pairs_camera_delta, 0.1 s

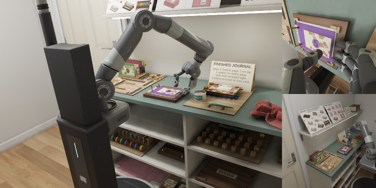R 242 -42 1515, -40 74 54, 74 61 -28, 34, tips 0 -30 176, 30 28 178, 0 27 178, -30 28 178. Base. Camera 1435, -11 -92 -37

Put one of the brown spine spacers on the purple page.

position x=+7 y=-5 z=-9 rotation rx=-3.7 ry=+2.0 rz=-4.0 grip=+1 thumb thumb_x=+0 thumb_y=+0 thumb_z=+1 index index_x=+0 index_y=+0 index_z=+0 middle middle_x=+0 middle_y=+0 middle_z=+0 ring ring_x=+0 ring_y=+0 ring_z=+1 | base forward=+0 left=+0 turn_left=+0.0
